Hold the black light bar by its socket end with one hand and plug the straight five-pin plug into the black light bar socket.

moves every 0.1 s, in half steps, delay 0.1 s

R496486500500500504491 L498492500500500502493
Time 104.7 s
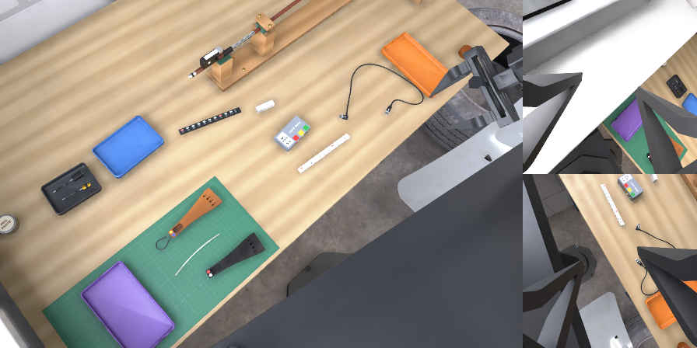C568 R603669352448585492459484590061 L435650224443581517517491598062

R496488502 L508494517501508506500
R495492507498498504490 L524496546499520510493
R493496509498496504500 L539504577499532512500
R493498511498494502491 L549510596499540512493
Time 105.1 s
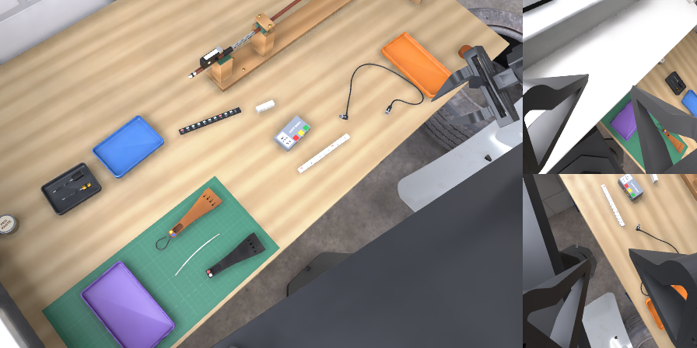C568 R603669353448585490458484589039 L438652231443579522527493596045

R491504513498494502500 L552518608499544510500
R491504515498492502491 L554524616499548510493
R490506519496492502500 L555536622497550508500
R490508521496490502500 L555548624496552504500
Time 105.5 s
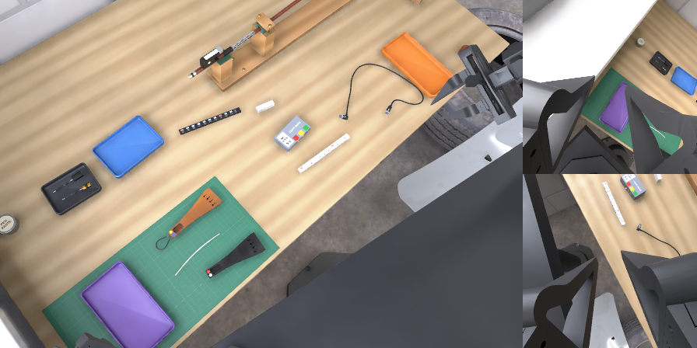C568 R603671354449585487454485587029 L445656246447578533547494588038

R488510523494488503500 L555554624496554502500
R486514525494486503500 L555554624494554503500
R486516527494486501500 L555550628496554502500
R485516529494486501500 L554538632499554506500
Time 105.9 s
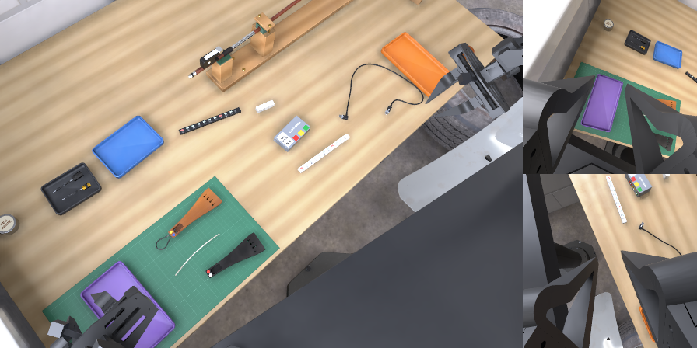C568 R602675357451585481447488584029 L453664264457578545570498571038

R485518531494484501500 L554532634499554506500
R485520531494484503500 L556530632499552506500
R485522533494484503500 L556528632499552506500
R485520535494484503500 L554526636501552508500
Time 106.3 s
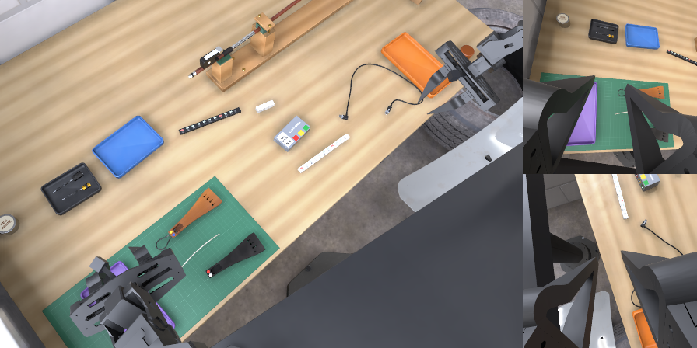C568 R601680361454585474439490579029 L462670284469579554587500549038

R485520535494482503500 L552528636501552508500
R485520535492482501500 L552530634501552506500
R485522533492482501500 L554530632501552506500
R485522533494482501500 L556530632500550504500
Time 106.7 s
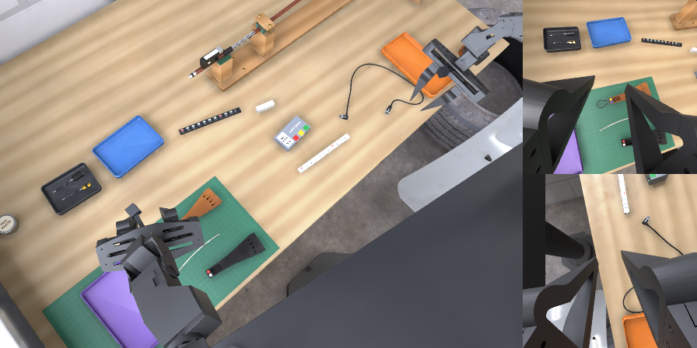C568 R600685366458584466431494572029 L470676303484579559598504521038

R485522533494482503500 L556530632500550504500
R485522533494482503500 L558530631500550504500
R485522533494482503500 L558530631500550504500
R487520533496484500500 L558532633500550504500
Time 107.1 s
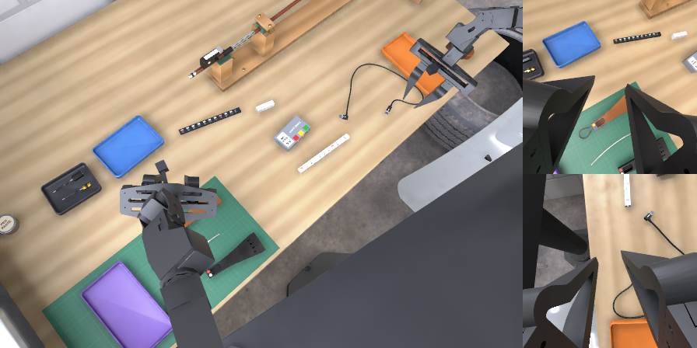C568 R599690371462583459424497564029 L479682322498580560600507493038

R489518531496484500500 L558532631500550502500
R491518531498486500500 L558534629500550502500
R490518529498486502500 L559534625498552504500
R490518527498488502500 L559536621499552506500
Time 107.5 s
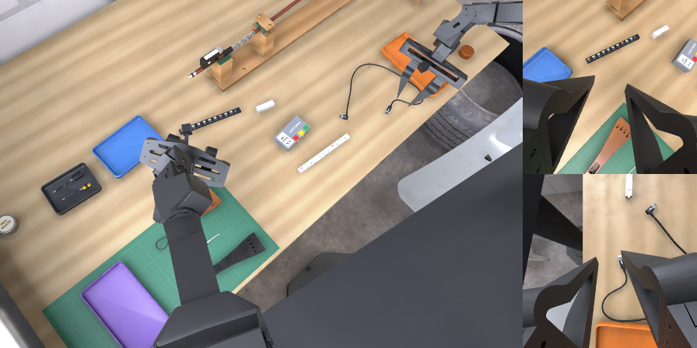C568 R598695375467582454418499557029 L488689343515581557593509463038

R490516523498490502500 L557538620499552506500
R490512519498492502500 L555540620501550506500
R489510515 L552538612500546504500
R491506513498496504500 L547534598500540504500
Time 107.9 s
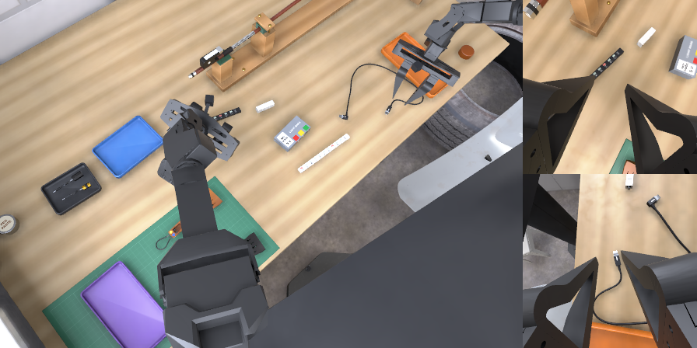C568 R598698377469582451416500554029 L497697360527582550580510440038

R491502511 L539526579500532504500
R491498509500498504500 L529518558502524504500
R491496509 L520506540
L510496525504510502500
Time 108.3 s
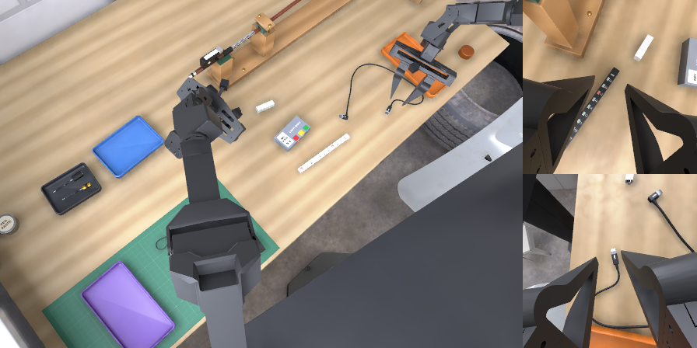C568 R598700377470581451415501553029 L501702367532583545572510431038

hold
hold
L501484512
R489494507500500504500 L499492512504500500500
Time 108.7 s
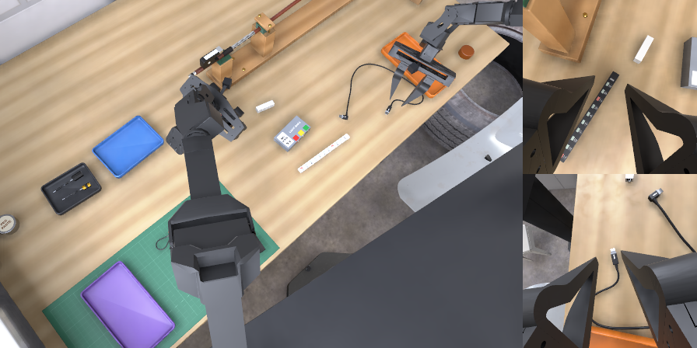C568 R598700377470581450415501553029 L501702368532583545571510430038

R487500507499502506500 L499502512
R483512510 L499514512
R483522510499504508500 L501522512506500497500
R489530509499504506500 L503530508504500498500
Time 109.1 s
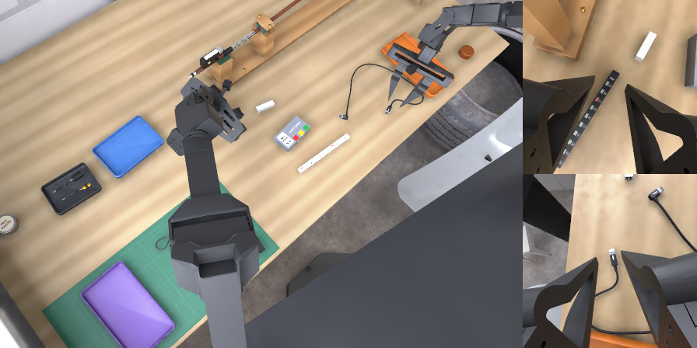C568 R597703377469580449415500553029 L501706368533583544570509430038

R494532505498502502500 L502534502502500498500
R500528504498502500500 L502532498
R500520502 L502524498
R500510502
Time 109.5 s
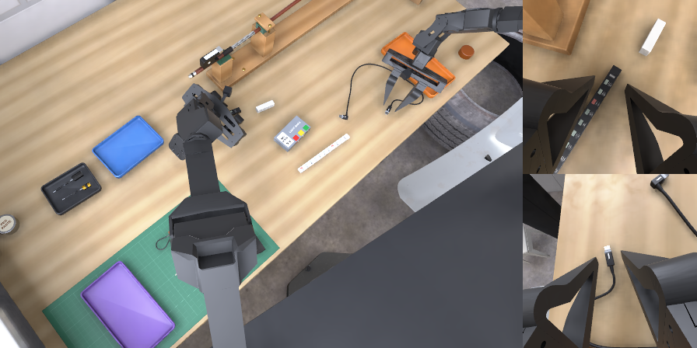C568 R596708378468580449415501553029 L502710368534583545571509430039

L500510500
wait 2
R494486503500500504500 L498510498
R490476503503500506500
R488474503 L496510498
L496508498
L494494503502498502500
R490472503503500506471 L493482507504498502461
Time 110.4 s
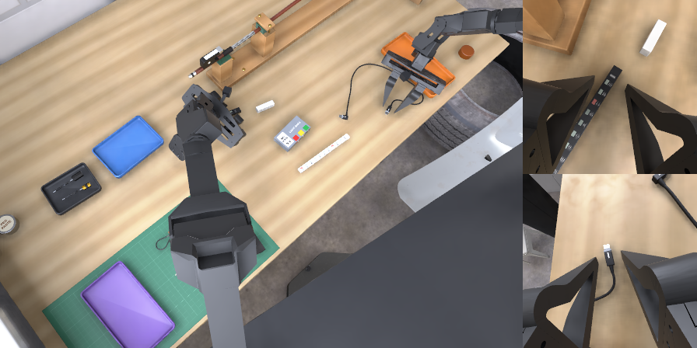C568 R596709378468580449416501554029 L502710368534582545571509430039

L493480509
hold
hold
L495482507504500502500
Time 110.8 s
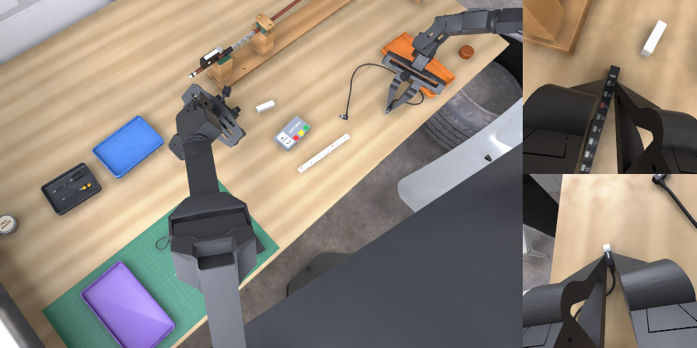C568 R596709378468580449416501554008 L502710369534582545571509430011

hold
hold
L499470510506500501500
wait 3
L499470510506500501510
L499470510506500501509
hold
hold
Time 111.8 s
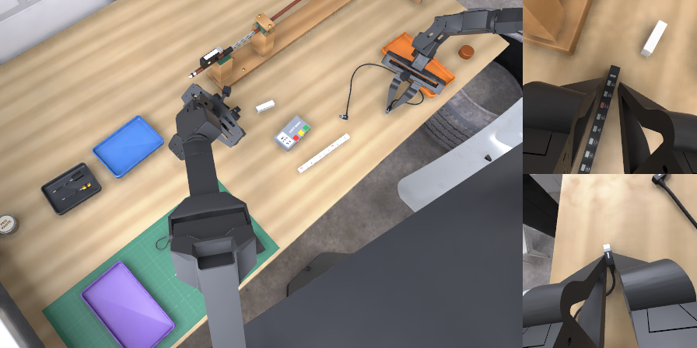C568 R596709378468580449416501554008 L502710369534582545571509430020

hold
L497480508504498500500
L493492507500498498500
L493498507498498496500
L493500507497500494500
L495498508497500494500
L495500508
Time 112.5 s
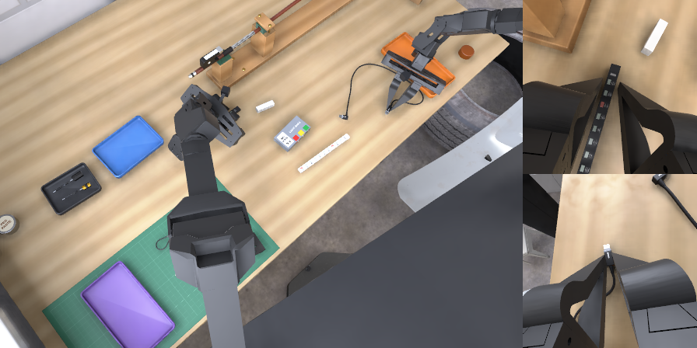C568 R596709378468580449416501554008 L501711368536583543571506430020

hold
hold
hold
L495488507
L493476507504500502480
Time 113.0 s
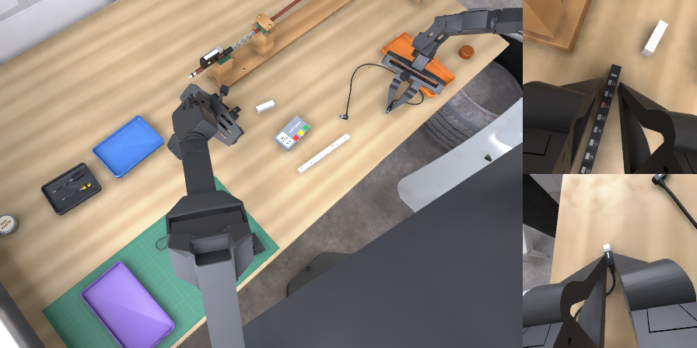C568 R596709378468580449416501554008 L501711369537583543571505430020

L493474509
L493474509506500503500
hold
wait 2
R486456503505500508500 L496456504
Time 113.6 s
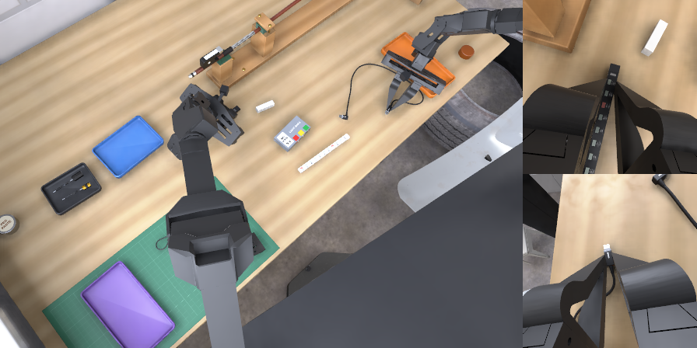C568 R596709378468580449416501554008 L501711368537583543571505430011

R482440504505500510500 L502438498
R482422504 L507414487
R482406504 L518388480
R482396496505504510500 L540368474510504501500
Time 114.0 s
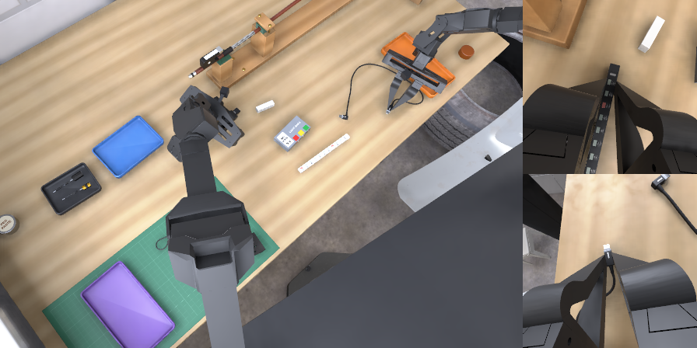C568 R596705377468579448416502554008 L502708366536584541571503430011

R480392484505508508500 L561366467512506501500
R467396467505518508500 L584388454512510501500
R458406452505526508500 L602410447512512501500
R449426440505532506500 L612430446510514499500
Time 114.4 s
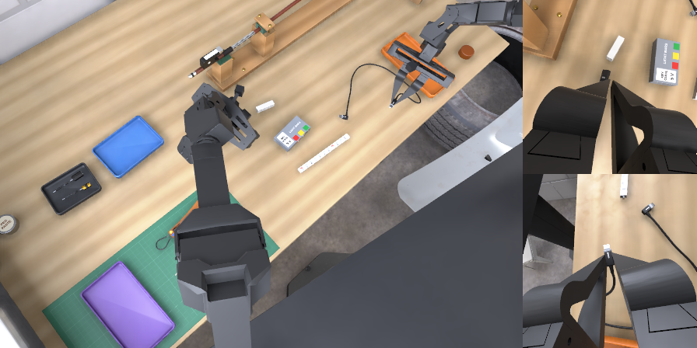C568 R592694372464580452422502563008 L515697357538583540568504427000

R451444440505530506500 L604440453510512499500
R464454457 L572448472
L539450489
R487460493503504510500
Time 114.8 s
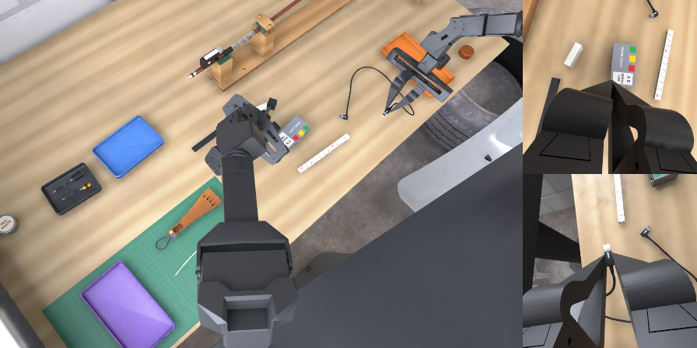C568 R588693366460581456429503570008 L525696351540583538564504423000

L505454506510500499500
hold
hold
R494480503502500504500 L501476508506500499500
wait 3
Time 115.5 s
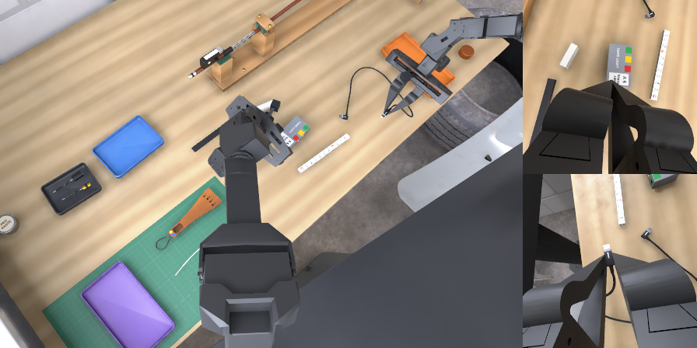C568 R588693366460581457429503571008 L526696351541583538564504423000

hold
L487484515504500500511
L472492527502500500521
L448494545500498498500
L429498558500496496511
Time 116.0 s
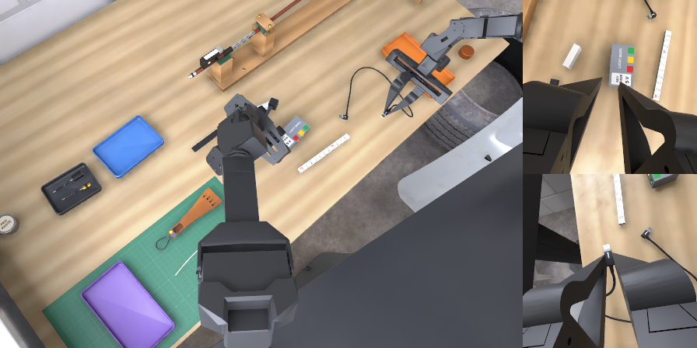C568 R588693366460581457429503571008 L523696353541583537564503423021

L417498565500496496500
L413500566500494496500
L419504559
L430506550500496498500
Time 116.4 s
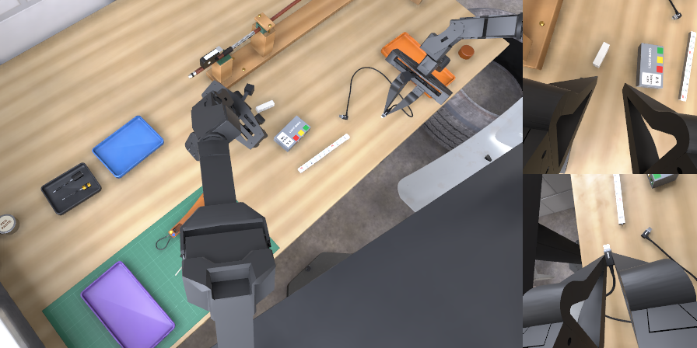C568 R588693366460581457429503571008 L510699363542583537566500425032

L451506538502498498500
L468504529504498498500
L484498521
hold
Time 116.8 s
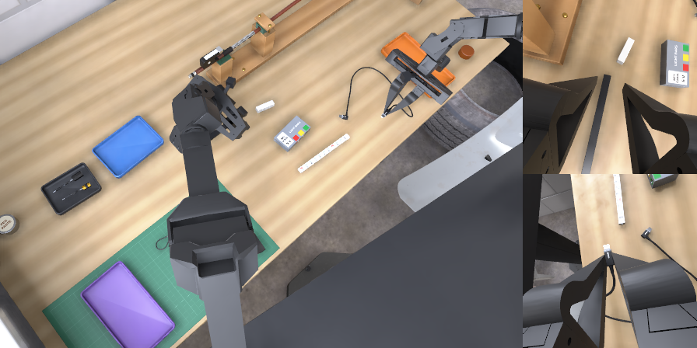C568 R588693366460581457429503571008 L505702366542583536567499425032

hold
hold
L497490510
L499500510
L503516506502500500500
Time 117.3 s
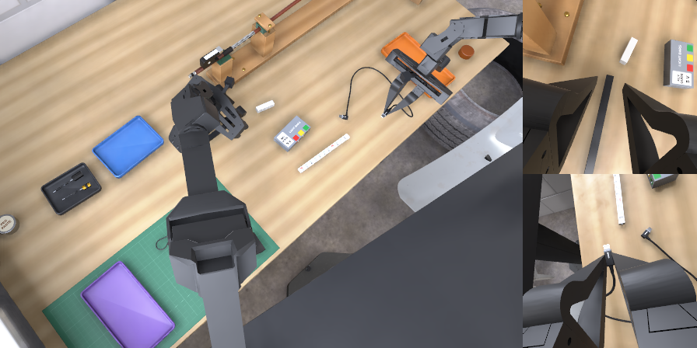C568 R588693366460581457429503571008 L505703366543583536566499425032

L502530504500500500500
L504536502
L504534504
L504526504
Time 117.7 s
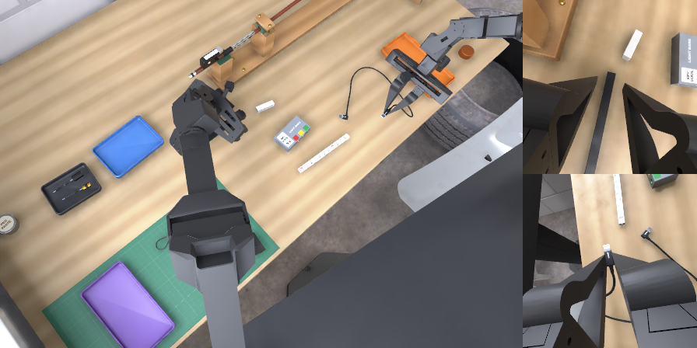C568 R588693366460581457429503571008 L505708366542583536567498425032

L504516504
hold
L502500502
L502498502
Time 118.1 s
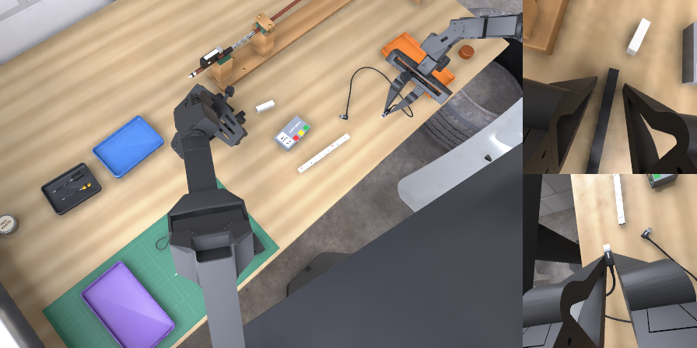C568 R588693366460581457429503571008 L505711367543583536566498425032

hold
L502496502
L501482506504500500500
L497470510506500501468
L497466512
hold
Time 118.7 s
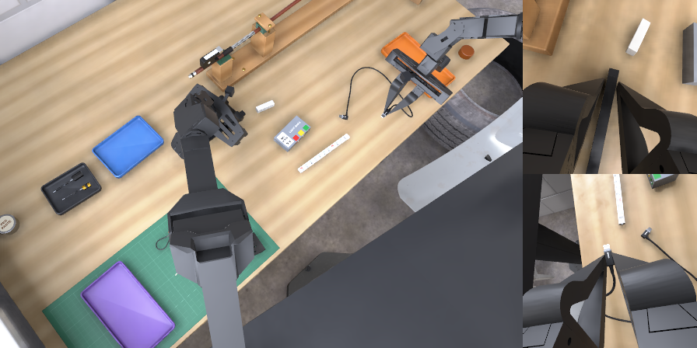C568 R588693366460581457429503571008 L505711367543583536566498425011

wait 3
R490470501505498510500 L503446508
R486460501509496515500 L508428501506498501500
R482454502516494523500 L519400492504494500500
R478448500523490530500 L531370485502490496500
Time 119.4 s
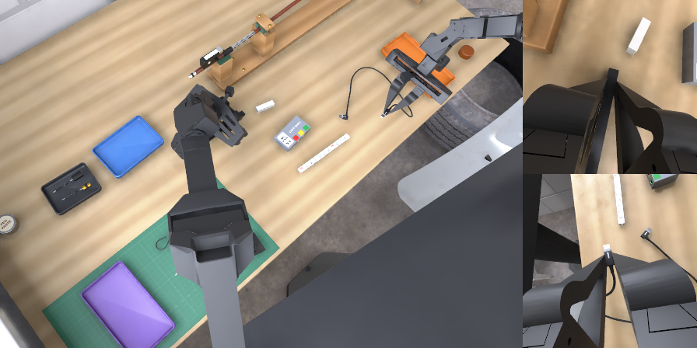C568 R587693366459581458428500570008 L505711365542584535567497426011

R472442500527488536500 L549348486497488486500
R470438501532486539500 L561346487490484477500
R468438501532486543500 L569366484483484471500
R468438501534486543500 L569388486481484468500
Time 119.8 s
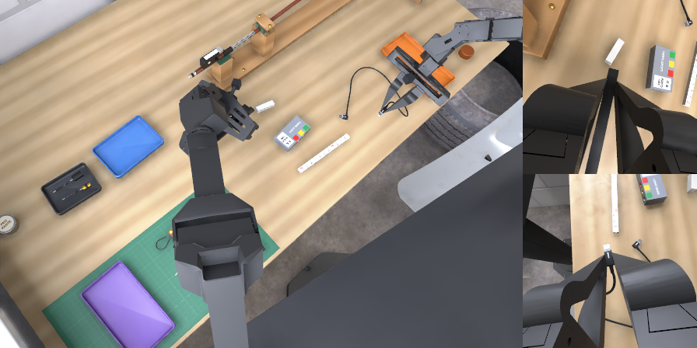C568 R584691366450579465425481563008 L512698362547583531572484433011

R468440503532486545500 L569402490481484466500
R468438503530486546500 L568410492483484463500
R468438503528486546500 L567412490485484461500
R466440505528488546500 L567412488485484461500
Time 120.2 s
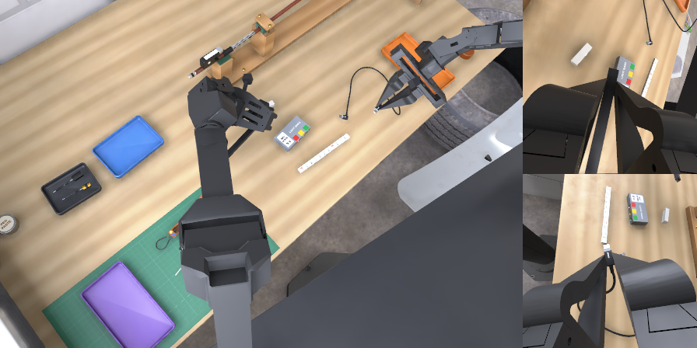C568 R580687366438573472426456551008 L523692358559578522573460445011

R468458507524488544500 L565416488484482459500
R469476509522490540500 L565420484484482459500
R471480509517490539500 L563424486486482459500
R473486508515490537500 L563426486486482459500
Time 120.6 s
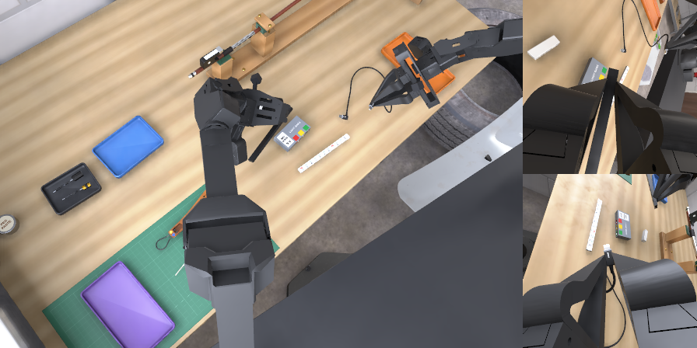C568 R575684367424560475435432535008 L533687355574565519566436462011

R475488508515490539500 L561428489488480457500
R473484508516488541500 L559432491490480457500
R471478511514488545500 L557434491492480457500
R467474511514488547500 L555438491492480457500
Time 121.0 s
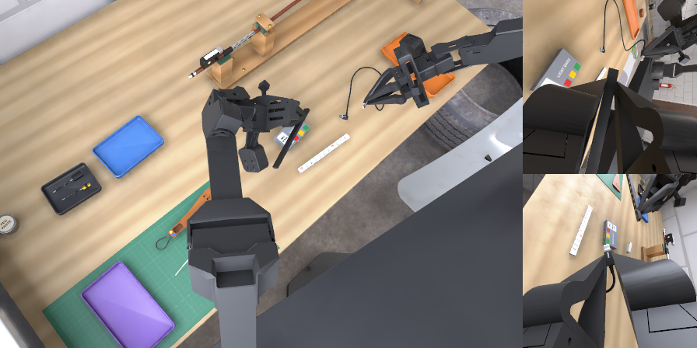C568 R571682368416547475447419524008 L541684353583551521555420475011

R465474511514488547500 L553446489492478455500
R465474511514488549500 L553454487492478455500
R463472511512486549500 L549464488492480453500
R465472511512486549500 L547470490490480453500
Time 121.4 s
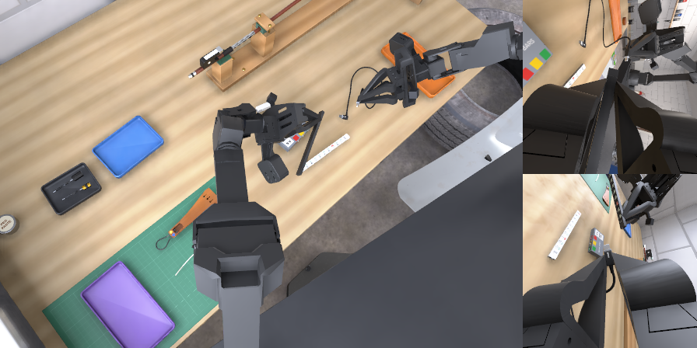C568 R567681369409529471466407513008 L549683351591533527537408488011

R467474511510486549500 L543476490490480453500
R469474509510488547500 L541486490490482457500
R473476508508490541500 L535494491491484461500
R477476508507490536500 L532494493493486466500
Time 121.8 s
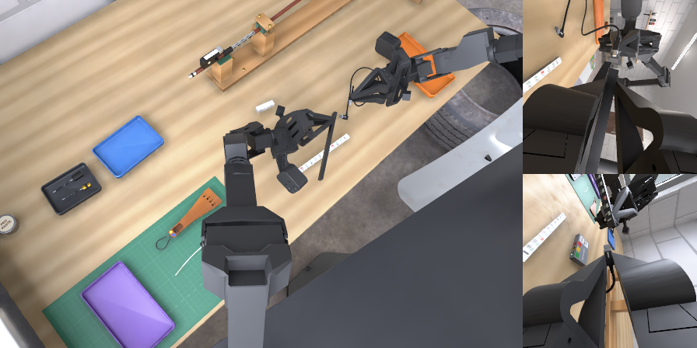C568 R562680369407509464488401505008 L555681349593513535515401496011

R481478508506492528500 L524492494494490474500
R487478507506494522500 L518492494496492480500
R491480507 L512492497
hold
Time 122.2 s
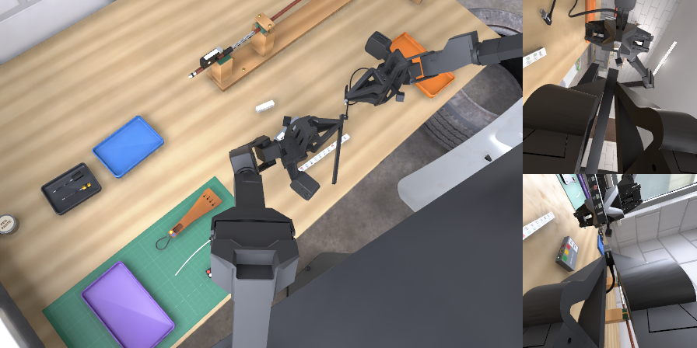C568 R560679369408499460500400502008 L558681349591502540503400500011

hold
hold
R491474493503500510500 L502484500504500498500
R488470481505498512500 L502476502
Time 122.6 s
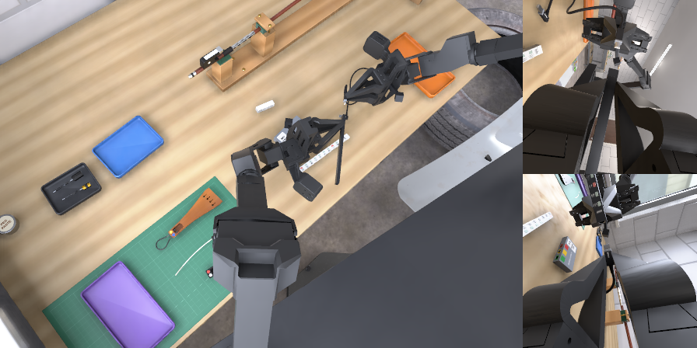C568 R560679369408497460502400502008 L559681349591501541501400500011

R485468471505496512500 L502474504506500495500
R487468469505494512500
R488470475
R490470483505496510500 L502476504504498498500
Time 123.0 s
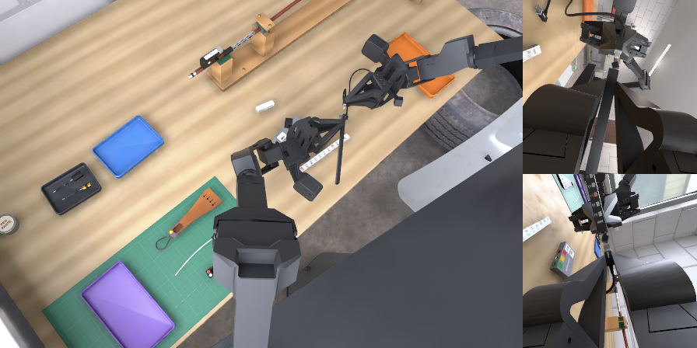C568 R559678365409496458504400500008 L559680349591500541500400500011

hold
R493474495 L502478504
hold
hold
R493474493 L496476504506500497500
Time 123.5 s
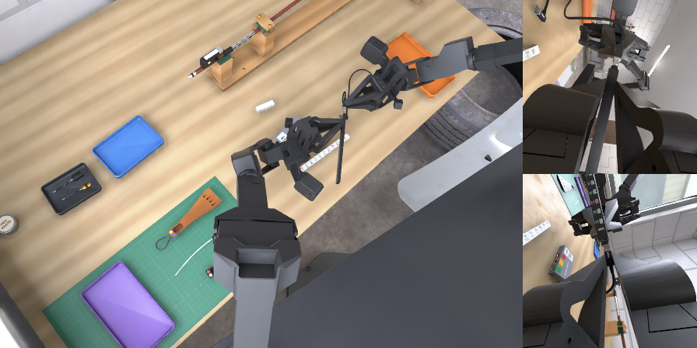C568 R559678364410496457505400499008 L559680349591500542500400500011

R493472491503498506500 L492472505
R493472491
hold
hold
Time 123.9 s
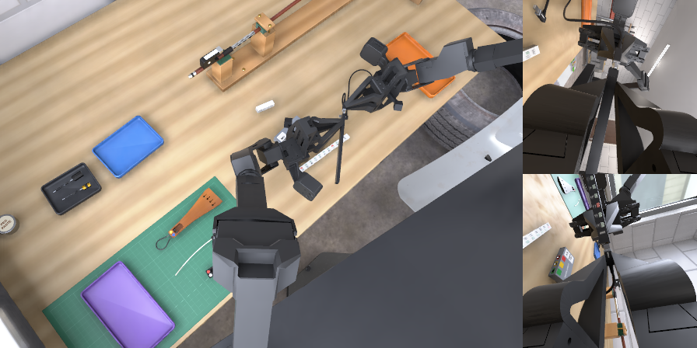C568 R558678363410496457505400499008 L558680349591500541500400500011

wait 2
R496472496 L498472504506500497500
R495472490503498506500
R495472486503496506500
R495472484
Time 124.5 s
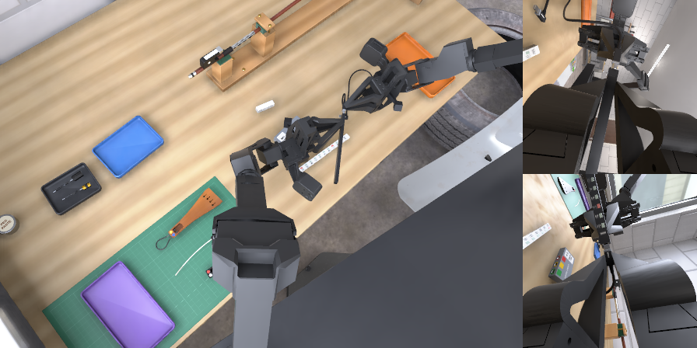C568 R558678362410496456505400499008 L558680349591499541499400500011

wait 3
R495474484
R494474478503494506500 L497472506506498495500
R493474470 L495472507
R493474470503492506500
hold
hold
R493476462 L495472508
R494476456505490506500 L493472509506496497500
R493476448505488506500 L493470511
R493478440505486506500 L491470513506494497500
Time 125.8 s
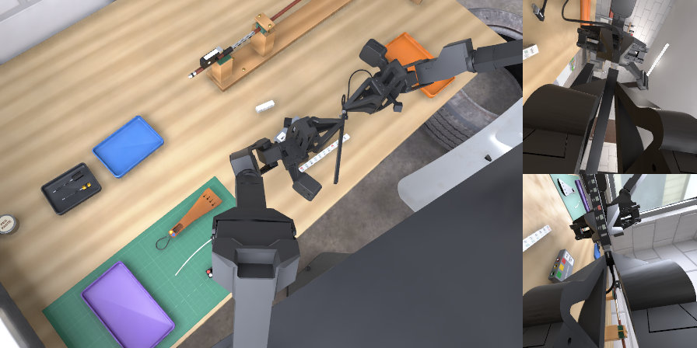C568 R558677362410496456505400500008 L558679349591499541499400499011

R492476434505484506500 L489470513
R492476428 L489468515
R491476420505482506500 L487468517506492495500
R491478415505480506500 L485466517
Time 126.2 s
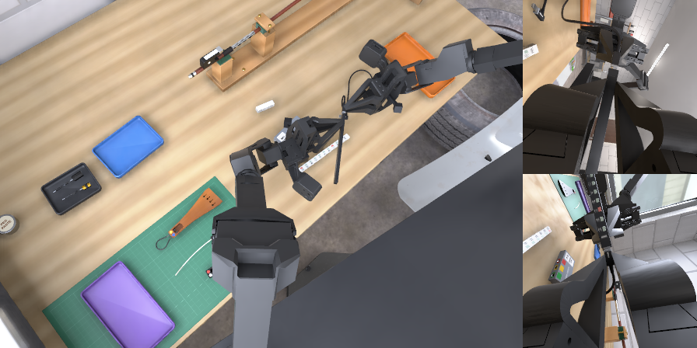C568 R558678361411496456505400500008 L558680349591499541499400499011

R493476420
hold
hold
R494476450505488506500 L491468515506494497500
R494476478503494506500 L495470510506496497500
R496476498503498506500 L499472506506498497500
R497476512503502506500 L500474504506500499500
R497476516
L502474504
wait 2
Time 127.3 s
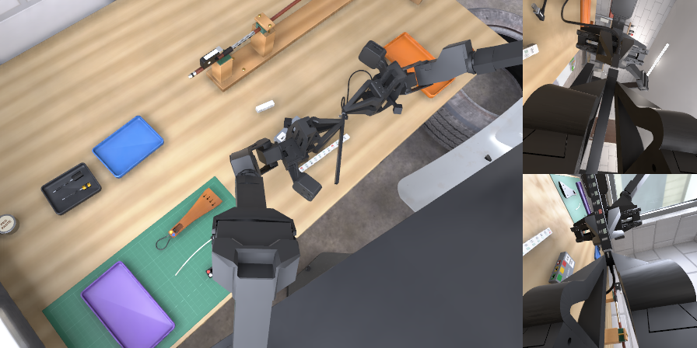C568 R558678361411496455505400499008 L558680349591499541499400499011

R497474508
R496476502501500506500 L500474502506500497517
R496476500
hold
hold
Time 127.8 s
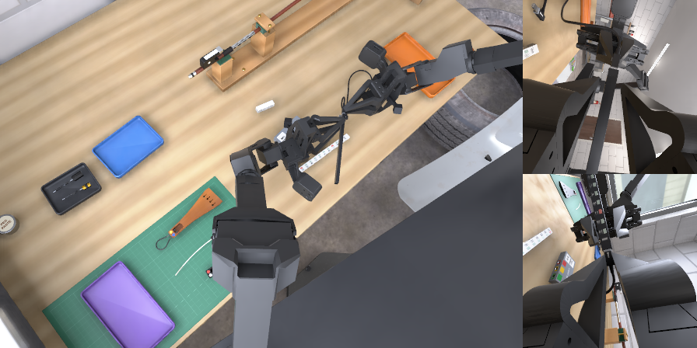C568 R558678361411496455505400499008 L558680349591499541499400499028

L498472502
L484464497508500499500
R496474500 L463454489510500499500
R498466496500502504500 L432446478
R497458494498506500500 L407432466510500499500
R501458490495510490500 L394418457
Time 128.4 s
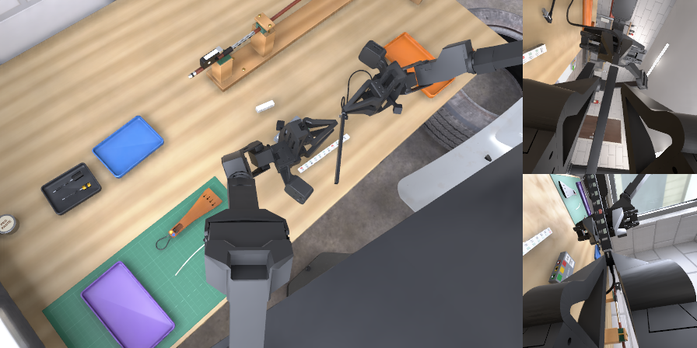C568 R558678361410497456503400500008 L551679346591499541499400500028

R505454488492514483500 L393410449
R507450485490516477500 L403408446
R509454485488518473500 L415412447
R513458483487520469500 L432422454
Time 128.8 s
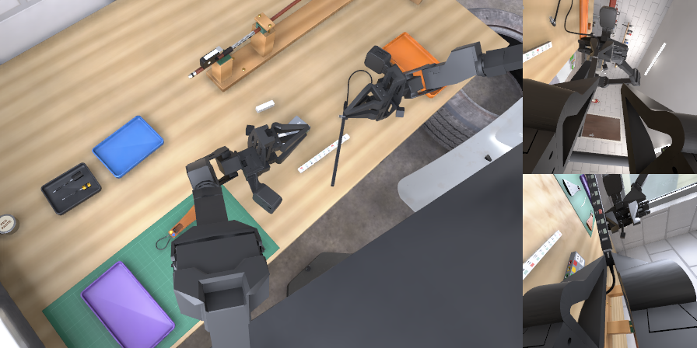C568 R559680359408509463487401507008 L536671338591498541498400499028

R515460483487520467500 L447434465
R514464481487522467500 L466446477
R512466479485522467500 L483456485506500501500
R512470479485520467500
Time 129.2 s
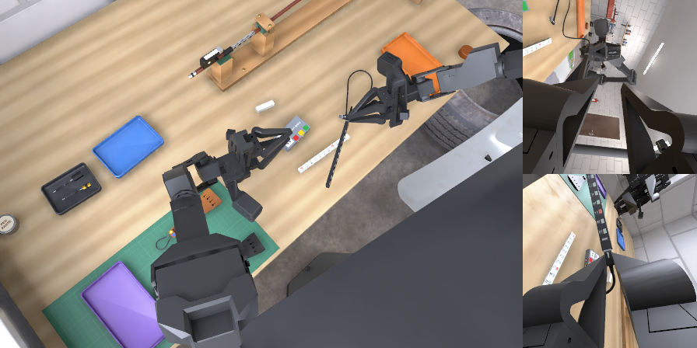C568 R562681356408528472466408519008 L529667335591498541498400499028

R510468479483520467500 L497464494
R508464481483520469500
R505460484484520473500
R503458484484518477500
